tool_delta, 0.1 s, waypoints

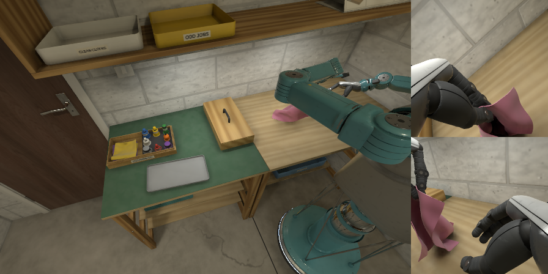R 663 664 845, -69 64 -35, -50 -7 86, 33, tips 15 23 124, 21 71 125, 4 72 125. L 504 606 828, 8 100 2, 22 0 -98, 0, tips 15 -39 125, 21 -48 125, 5 -47 126. Base. Camera 1609, -4 75 66, 100 6 0

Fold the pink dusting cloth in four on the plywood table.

R522511504500499499501t500499500i500500500m500500500 L498498500499501516501t503472488i498517492m500508495 B500500500
